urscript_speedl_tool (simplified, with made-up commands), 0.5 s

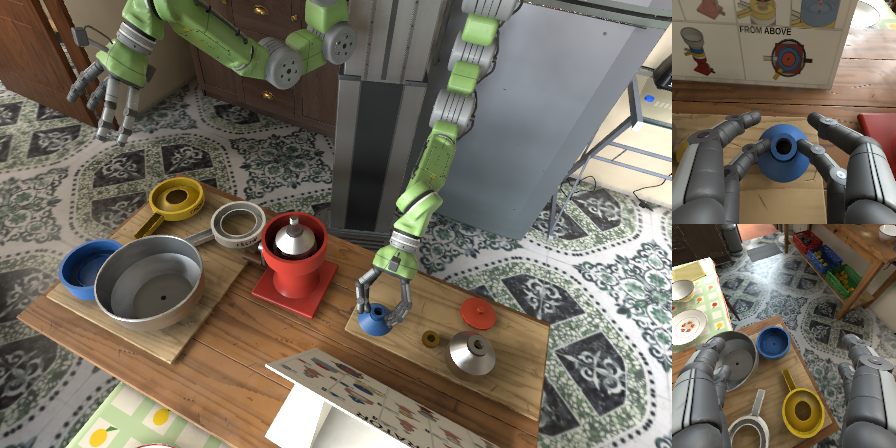R -428 447 623, -53 71 -47, -66 0 75, 126, tips 18 -74 147, 18 74 147, -18 74 147, -18 -74 147. L 131 748 390, -30 69 -66, -91 0 42, 51, tips 18 33 147, 18 -34 147, -18 -22 148, -18 22 148. Base. Camera 807, 4 76 65, 100 -5 0

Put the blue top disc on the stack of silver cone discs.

right: speedl(in_tool([0.000, 0.000, 0.000, 0.00, 0.00, 0.00]), a=5)
right: rq_move(0)
right: set_thumb([0.000, 0.000, 0.000])
right: set_index([0.000, 0.000, 0.000])
right: set_middle([0.000, 0.000, 0.000])
right: set_ring([0.000, 0.000, 0.000])
left: speedl(in_tool([0.030, 0.004, -0.026, -0.01, 0.00, 0.01]), a=5)
left: rq_move(153)
left: set_thumb([0.000, 0.000, 0.000])
left: set_index([0.000, 0.000, 0.000])
left: set_middle([0.000, 0.010, -0.002])
left: set_ring([0.000, -0.012, -0.002])
set_base([0.000, 0.000, 0.000])
